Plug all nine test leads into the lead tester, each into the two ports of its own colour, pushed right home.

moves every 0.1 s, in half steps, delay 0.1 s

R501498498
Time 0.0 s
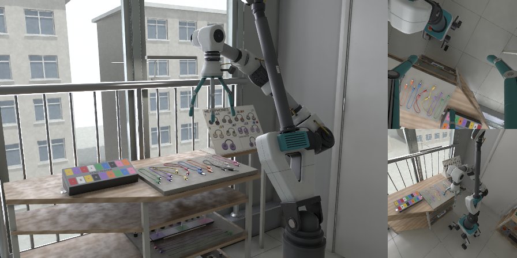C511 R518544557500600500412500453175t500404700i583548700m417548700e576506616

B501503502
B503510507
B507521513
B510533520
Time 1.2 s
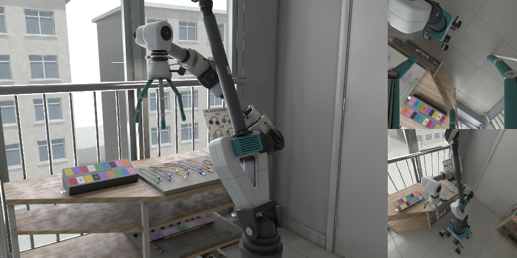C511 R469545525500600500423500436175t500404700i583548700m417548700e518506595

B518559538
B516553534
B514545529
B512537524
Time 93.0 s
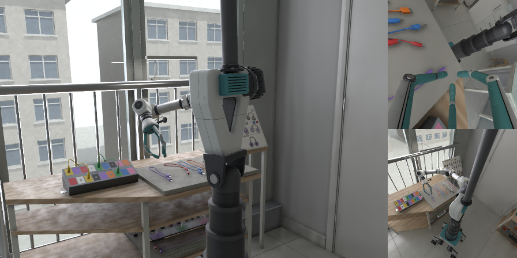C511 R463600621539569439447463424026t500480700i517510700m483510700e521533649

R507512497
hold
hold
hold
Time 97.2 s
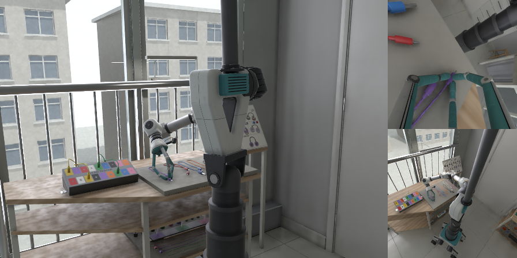C511 R470624612532568435438463431008t500488699i506503698m490507699e531545649

R480480487500458500500
R477482488503454499500
R475484487503450499500
R473486486503450499500
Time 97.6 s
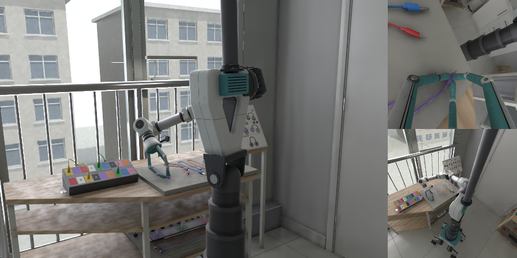C511 R468621612546569444455463418008t500488699i506503698m490507699e521543646

R473488483500450500500t500504499m504494498e413480462
R471490482500450500500e412470460
R471490482500450500500e411464457
R471492482502450501500e411462454
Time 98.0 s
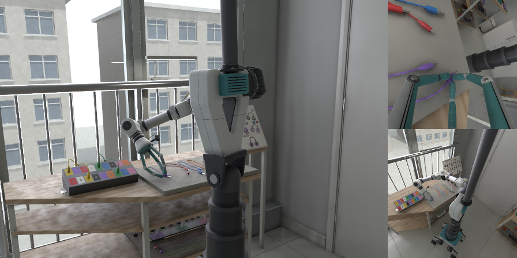C511 R464620610560569459480463409008t500488699i505503698m489506699e507540640

R471492482502450501500e419468452
R471494482502448501500
R472496480500448500500
R470498479500450500500
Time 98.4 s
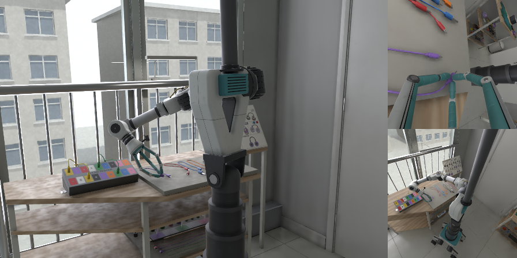C511 R460619609569569478507464407008t500488699i505503698m489506699e494534633

R473498479501450498500
R475498480502450501500
R475500480502450501500
R477502481502450501500
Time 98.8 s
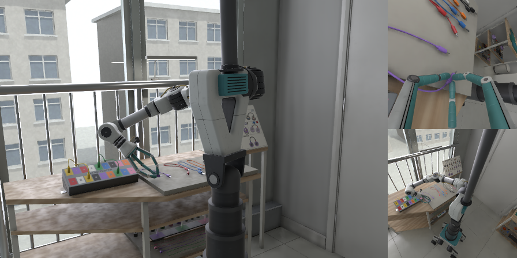C511 R456619607573569498532464413008t500488699i505503698m489506699e484533624

R479504480500450500500i500499500
R481504481500450500500
R486506482500450500500
R487506483500450500500
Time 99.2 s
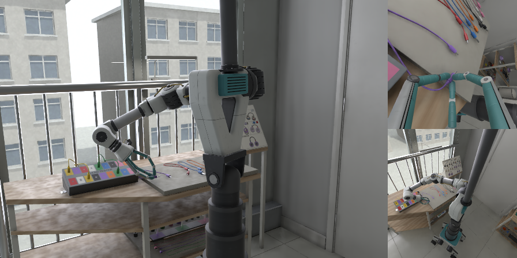C511 R452620606570569519556464425008t500488699i506503698m489506699e478531617

R489508484500454500500
R490512486500460500500
R492512490500472500500
R495512492
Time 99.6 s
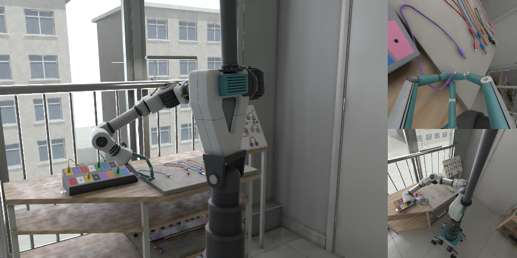C511 R450622605563569536573463442008t500488699i506503698m489506699e475529613

hold
R499504497500498500500
hold
hold
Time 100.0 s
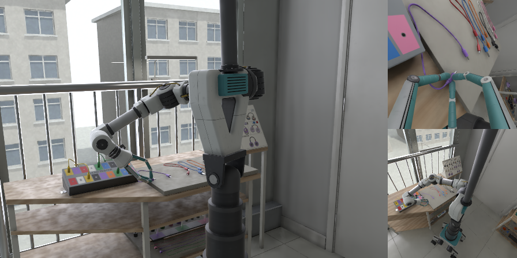C511 R449623605562569539575463445008t500488699i506503698m489506699e474529612

hold
R502504497502500501500t500508498i497497498m508493497
R502510497i495496498m509492497
R502512497t500508497
R501510498501500498500t500506498i497498499m507493497
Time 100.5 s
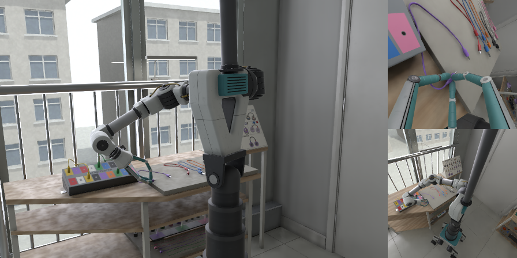C511 R449624605561569539575464445006t500489699i504502697m489506700e474529611

R499508497503500495500t500502500i499500500m502498499
R498510496506500490500t500499500i500501500m499500500
R496514495508498486500t500498500i501500500m498500500
R495516492511498483500t500497500i501500500m497500500
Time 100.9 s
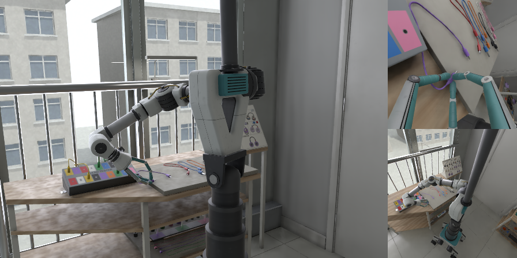C511 R449625605564565540574462444009t500488699i507503698m489508700e473531609

R497516493511500483500i500501500
R497512493511500483500i498499499
R498508496507500488500i496498499
Ri494498499
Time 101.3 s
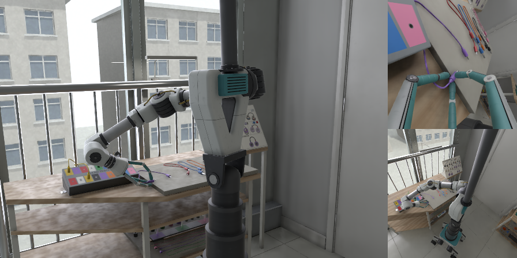C511 R449627604570556544570459442016t500485699i513506698m487508700e469537600

Ri492497498
hold
Ri491496497
Rt500505500i500501501m505497500
Ri501502501
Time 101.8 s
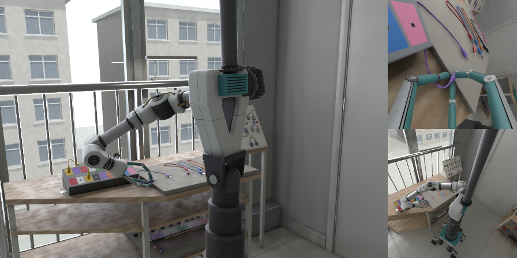C511 R448627604571555545570458442016t500486699i513506699m487508700e468539597

Rt500505500m505497500
Rt500501500m505497500
Rt500502499i496498499m504498498
Rt500506497i491495497m508495496
